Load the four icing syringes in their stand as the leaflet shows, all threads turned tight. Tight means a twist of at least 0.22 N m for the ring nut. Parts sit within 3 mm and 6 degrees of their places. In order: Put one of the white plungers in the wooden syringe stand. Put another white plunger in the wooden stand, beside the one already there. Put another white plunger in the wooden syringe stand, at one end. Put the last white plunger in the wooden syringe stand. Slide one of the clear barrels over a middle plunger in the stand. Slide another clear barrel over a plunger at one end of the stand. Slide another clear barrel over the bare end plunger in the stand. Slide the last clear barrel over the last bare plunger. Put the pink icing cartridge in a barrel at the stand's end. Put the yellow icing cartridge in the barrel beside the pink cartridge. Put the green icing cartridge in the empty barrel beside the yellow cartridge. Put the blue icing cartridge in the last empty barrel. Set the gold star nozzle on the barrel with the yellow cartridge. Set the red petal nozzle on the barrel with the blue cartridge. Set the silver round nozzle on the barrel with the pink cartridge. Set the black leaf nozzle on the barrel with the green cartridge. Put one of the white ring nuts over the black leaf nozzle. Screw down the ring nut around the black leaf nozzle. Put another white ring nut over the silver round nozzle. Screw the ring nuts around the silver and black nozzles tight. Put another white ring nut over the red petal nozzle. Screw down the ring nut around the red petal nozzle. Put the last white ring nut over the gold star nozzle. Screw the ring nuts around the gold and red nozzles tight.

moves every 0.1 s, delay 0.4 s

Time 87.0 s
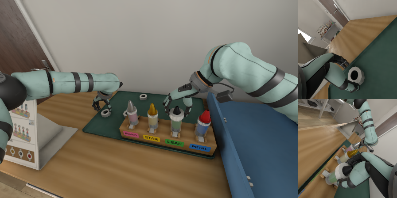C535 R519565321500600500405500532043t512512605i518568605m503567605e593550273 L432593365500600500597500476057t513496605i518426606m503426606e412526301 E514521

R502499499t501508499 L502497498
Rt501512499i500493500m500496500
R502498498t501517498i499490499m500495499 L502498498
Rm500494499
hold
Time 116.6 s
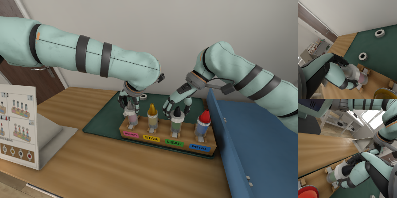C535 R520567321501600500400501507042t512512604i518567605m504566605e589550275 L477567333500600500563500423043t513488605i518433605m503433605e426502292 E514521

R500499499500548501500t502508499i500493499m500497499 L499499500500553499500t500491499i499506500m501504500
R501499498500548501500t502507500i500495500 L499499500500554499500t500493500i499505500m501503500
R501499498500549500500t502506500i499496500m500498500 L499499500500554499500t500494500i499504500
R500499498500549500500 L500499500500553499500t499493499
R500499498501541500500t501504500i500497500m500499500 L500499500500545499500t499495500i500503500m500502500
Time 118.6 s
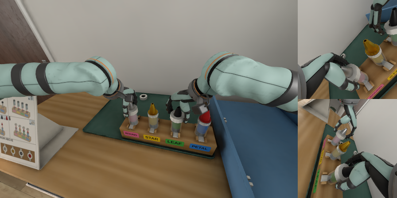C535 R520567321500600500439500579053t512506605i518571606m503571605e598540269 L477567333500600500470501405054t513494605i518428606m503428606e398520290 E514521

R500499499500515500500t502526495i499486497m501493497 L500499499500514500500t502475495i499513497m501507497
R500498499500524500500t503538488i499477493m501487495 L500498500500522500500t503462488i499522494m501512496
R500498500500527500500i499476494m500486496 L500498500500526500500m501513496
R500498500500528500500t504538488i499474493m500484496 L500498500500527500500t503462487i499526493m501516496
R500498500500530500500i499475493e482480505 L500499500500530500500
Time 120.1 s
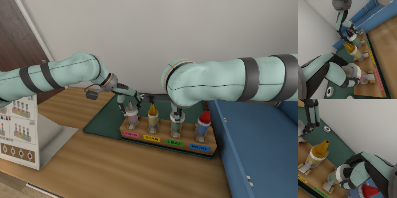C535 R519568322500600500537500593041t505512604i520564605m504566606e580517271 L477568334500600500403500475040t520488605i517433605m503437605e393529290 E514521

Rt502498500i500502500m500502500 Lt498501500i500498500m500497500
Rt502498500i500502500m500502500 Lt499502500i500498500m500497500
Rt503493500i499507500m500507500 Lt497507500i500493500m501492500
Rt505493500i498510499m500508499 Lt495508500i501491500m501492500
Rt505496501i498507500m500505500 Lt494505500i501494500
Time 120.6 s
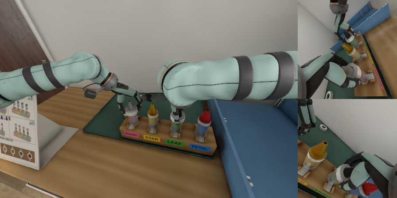C535 R519568322500600500541500591047t505509604i521566605m504569606e579516271 L477568333500600500402500479046t521491605i516431605m502434606e393530291 E514521

Rt505500500i498502500m500500499 Lt495501500i501499500
Lt497499500i501503500
R501498499500499500500t502502500 L501498498500499500500t498498500
R501498499500498500500 L501498498500498500500
Li500501500
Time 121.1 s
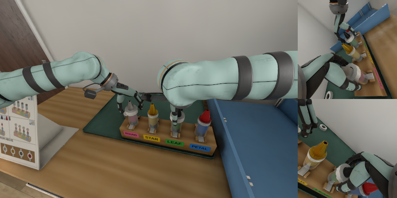C535 R519568322500600500541500591060t511503604i518575605m503575605e579516271 L477568333500600500402500479060t514497605i517423605m503425606e393530291 E514521

hold
hold
R502494497501487500500t500498500i500501500m500501500 L500494498501487500500t500501500i500499500m500499500
R503488497501474500500 L500489497501474500500
R504481497500468500500e528523497 L502481496500468500500
R505476498500467500500t501501500i500499500m500499500e525522496 L502475500500467500500i500501500m500501500
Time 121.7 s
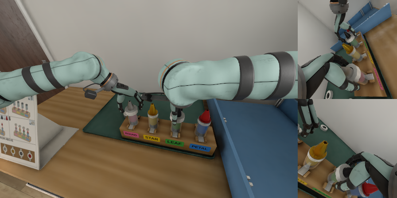C535 R520568322500600500539500592057t512505604i518574605m503574605e579516271 L477568333500600500403500478058t513496605i518426605m503425606e393529290 E514521

R515472502500474501500e524515492 L503478514500475500500t500497500i500503500
R527471506500482501500e525511488 L504485528500484500500t500500499i500501500
R539477509500483500500t500501500 L504501540500486500500t500495500i500503500m500502499
R547482510500481500500 L505514547501484500500t500501500i500499500m500500499
R551489510500480500500 L506523547501484500500m500499500e526506521
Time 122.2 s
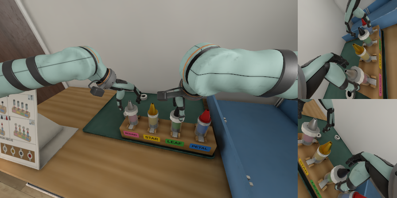C535 R521559321501600500491500600059t512503604i518575605m503575605e593525268 L477560334500600500425500434059t513496605i518425605m503425606e394522288 E514521

R553493510500479500500 L505526547501484500500
R553494510500479500500 L504526546501484500500
R552495510500479499500 L504526546501484500500
R551495510500479499500 L504527547501484500500
R549495510500479499500 L504527548501484500500
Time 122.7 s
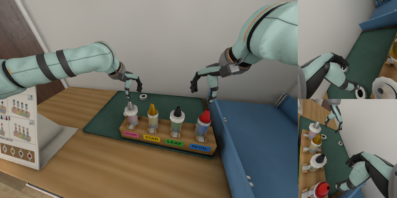C535 R545549327500600500457500590057t513504604i518574605m503574605e607533259 L480565358500600499447500415057t513495605i518426605m503426605e406524298 E514521

R543499508501482499500 L504527547501485500500
R533503506501486499500 L504527546502485501500
R519506503500491499500 L504526538502487501500
R507507500 L503524529502490500500
R501503499 L500519516502494500500
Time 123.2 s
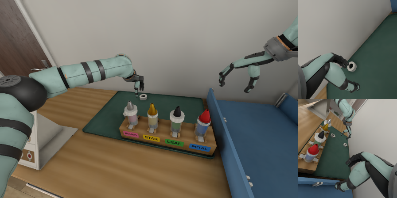C535 R573547333499600500425500566057t513504604i518574605m503574605e610538258 L482579384500600498475499403058t513496605i518426605m503425605e427534308 E514521

L499513504501497500500
R498498498 L499506499501499500500
hold
hold
hold
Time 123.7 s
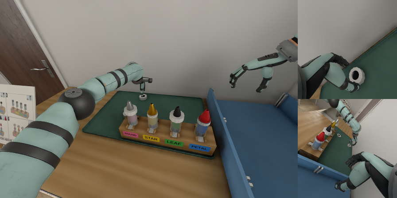C535 R580550334500600500418500558057t513504604i518574605m503574605e609540258 L483592400500600499493499400058t513496605i518426605m503425605e446545311 E514521

hold
hold
R498498499 L497498496
hold
R498498499
hold
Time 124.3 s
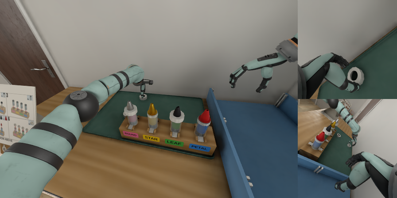C535 R580551334500600500418500558057t513504604i518574605m503574605e609540258 L484593401500600500493500400058t513496605i518426605m503425605e447546311 E514521

hold
L500505496
L500510495t500499500i500502500m500503500
L499511496t500493500i500504500m500505500
L499509497t500491500i500504500m500505500
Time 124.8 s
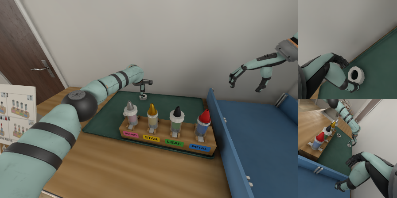C535 R580550334500600500418500558057t513504604i518574605m503574605e609540259 L483593401500600500493500400058t513496605i518426605m503425605e446545311 E514521

L499505497t500497500i500504500m500505500
Lt500497500i500505500m500505500
Lt500501500i501500500m500502500
L499497497t501486498i500507499m500503499
L500491496t502471493i499516497m500507498
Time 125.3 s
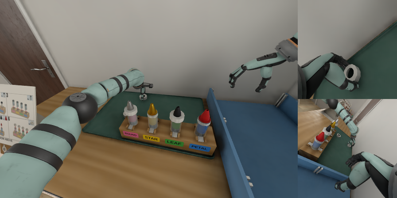C535 R580550334500600500418500558057t513504604i518574605m503574605e609540259 L483599400500600500493500400047t513490605i518429605m503430605e445548311 E514521

L502482493500499500500t503462488i499524495m500511497
L510475481500498500500t503466489i499522495e493479498
L518472469500496500500t503469490i499523495m501513497e489470496
L522473462500495500500t502474493i499519497m501512498
L524476460500494500500t501479496i499515498m501509499
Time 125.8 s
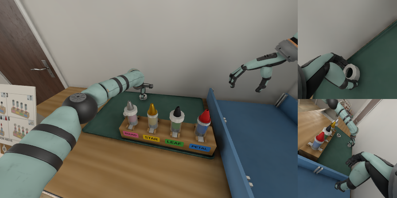C535 R580550334500600500418500558057t513504604i518574605m503574605e609540259 L484596400500600500493500400043t513487604i518432605m503432605e444546311 E514521

L525476460499494500500t501485497i500512499m501507499
L526477460499494500500t500489498i500509499m501505499
L526476460499494500500t500491499i500507500m501504499
L526476460499494500500t500492499i499505499
R499498498 L526476459499494500500t500488499i499508499
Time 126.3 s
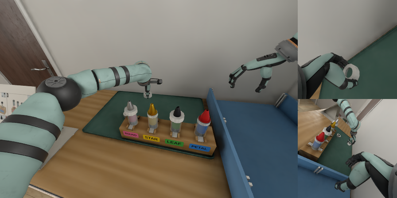C535 R580550334500600500418500558057t513504604i518574605m503574605e609540259 L495584383500600501502501400043t513487604i518432605m503432605e439530309 E514521

L526476459499495500500t501482497i499511499m500506499e521477489
L526476460499495500500t502477496i499513499m500507499
L526476460500494500500i499514498m500508498
L526476460500494500500
L525476460499494500500t501480496
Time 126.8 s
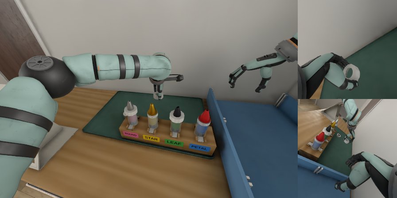C535 R580550334500600500418500558057t513504604i518574605m503574605e609540259 L511570359500600501514501401044t512489604i518432605m503432605e446516303 E514521

L525477460499494500500
L525477460499494500500t501481497i499512498m501507499
L525476460500495500500t501482497m501506499
L525478461500495500500i500511498
L524487462499494500500t501483497
